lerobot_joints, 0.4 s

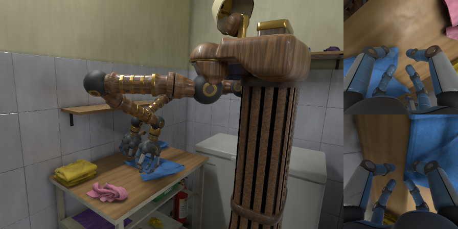R joints 7 88 -119 87 63 -67 -42, 749 55 64, 40 -13 -91, -63 68 -37, 43, tips 0 -32 179, 32 0 179, 0 31 179, -31 0 179. L joints 37 95 -127 134 57 -74 27, 479 189 77, 18 19 -96, -22 96 15, 43, tips 0 32 179, 31 0 179, 0 -31 179, -32 0 179. Torso joints 381. Base. Camera -274 994 592, 57 -80 -17, -81 -58 3
{"right_j1.pos": 6.8, "right_j2.pos": 88.5, "right_j3.pos": -119.4, "right_j4.pos": 86.5, "right_j5.pos": 63.0, "right_j6.pos": -66.5, "right_j7.pos": -42.5, "right_grip.pos": 22, "right_thumb_x.pos": 0.0, "right_thumb_y.pos": -31.5, "right_thumb_z.pos": 178.6, "right_index_x.pos": 31.7, "right_index_y.pos": 0.0, "right_index_z.pos": 178.7, "right_middle_x.pos": 0.0, "right_middle_y.pos": 31.4, "right_middle_z.pos": 178.7, "right_ring_x.pos": -31.3, "right_ring_y.pos": 0.3, "right_ring_z.pos": 178.8, "left_j1.pos": 37.1, "left_j2.pos": 94.7, "left_j3.pos": -127.4, "left_j4.pos": 133.9, "left_j5.pos": 57.1, "left_j6.pos": -73.9, "left_j7.pos": 26.8, "left_grip.pos": 22, "left_thumb_x.pos": 0.0, "left_thumb_y.pos": 31.6, "left_thumb_z.pos": 178.9, "left_index_x.pos": 31.5, "left_index_y.pos": 0.0, "left_index_z.pos": 178.6, "left_middle_x.pos": -0.1, "left_middle_y.pos": -31.5, "left_middle_z.pos": 178.5, "left_ring_x.pos": -31.9, "left_ring_y.pos": 0.0, "left_ring_z.pos": 178.8, "t1.pos": 380.9, "forward.pos": 0.0, "left.pos": 0.0, "turn_left.pos": 0.0}

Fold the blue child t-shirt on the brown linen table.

{"right_j1.pos": 5.6, "right_j2.pos": 87.4, "right_j3.pos": -118.4, "right_j4.pos": 85.0, "right_j5.pos": 61.9, "right_j6.pos": -63.7, "right_j7.pos": -42.3, "right_grip.pos": 22, "right_thumb_x.pos": 0.0, "right_thumb_y.pos": -31.6, "right_thumb_z.pos": 178.6, "right_index_x.pos": 31.8, "right_index_y.pos": 0.0, "right_index_z.pos": 178.7, "right_middle_x.pos": 0.0, "right_middle_y.pos": 31.5, "right_middle_z.pos": 178.7, "right_ring_x.pos": -32.0, "right_ring_y.pos": 0.4, "right_ring_z.pos": 178.2, "left_j1.pos": 33.3, "left_j2.pos": 92.4, "left_j3.pos": -128.1, "left_j4.pos": 132.4, "left_j5.pos": 57.0, "left_j6.pos": -80.3, "left_j7.pos": 34.8, "left_grip.pos": 22, "left_thumb_x.pos": 0.0, "left_thumb_y.pos": 31.3, "left_thumb_z.pos": 178.7, "left_index_x.pos": 31.1, "left_index_y.pos": 0.0, "left_index_z.pos": 178.1, "left_middle_x.pos": -0.1, "left_middle_y.pos": -31.0, "left_middle_z.pos": 178.0, "left_ring_x.pos": -32.2, "left_ring_y.pos": 0.0, "left_ring_z.pos": 178.7, "t1.pos": 382.0, "forward.pos": 0.1, "left.pos": 0.0, "turn_left.pos": 0.0}
